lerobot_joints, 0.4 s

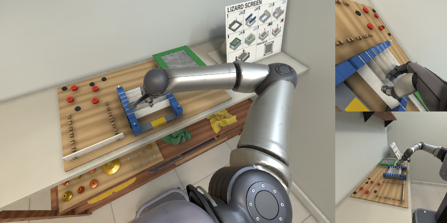R joints 104 60 78 126 -116 -75 70, 464 -127 962, -7 -3 -100, 100 0 -7, 20, tips 12 24 104, 20 55 105, 5 59 105, -8 34 55. Torso joints 753. Base. Head -27 56. Camera 115 -34 1414, 51 -25 -83, -45 -89 0
{"j1.pos": 104.2, "j2.pos": 59.6, "j3.pos": 78.3, "j4.pos": 126.3, "j5.pos": -115.9, "j6.pos": -75.3, "j7.pos": 70.4, "grip.pos": 24, "thumb_x.pos": 12.3, "thumb_y.pos": 24.4, "thumb_z.pos": 104.4, "index_x.pos": 19.7, "index_y.pos": 54.6, "index_z.pos": 105.3, "middle_x.pos": 4.9, "middle_y.pos": 58.5, "middle_z.pos": 105.3, "ring_x.pos": -8.2, "ring_y.pos": 33.7, "ring_z.pos": 55.1, "t1.pos": 753.3, "forward.pos": 0.0, "left.pos": 0.0, "turn_left.pos": 0.0, "pan.pos": -26.6, "tilt.pos": 55.6}

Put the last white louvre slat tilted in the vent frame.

{"j1.pos": 104.6, "j2.pos": 46.5, "j3.pos": 82.6, "j4.pos": 127.0, "j5.pos": -114.5, "j6.pos": -82.6, "j7.pos": 82.5, "grip.pos": 23, "thumb_x.pos": 12.4, "thumb_y.pos": 24.1, "thumb_z.pos": 104.4, "index_x.pos": 19.8, "index_y.pos": 54.7, "index_z.pos": 105.3, "middle_x.pos": 4.9, "middle_y.pos": 54.5, "middle_z.pos": 105.3, "ring_x.pos": -8.2, "ring_y.pos": 33.7, "ring_z.pos": 54.6, "t1.pos": 754.9, "forward.pos": 0.1, "left.pos": -0.1, "turn_left.pos": 0.0, "pan.pos": -26.5, "tilt.pos": 55.5}
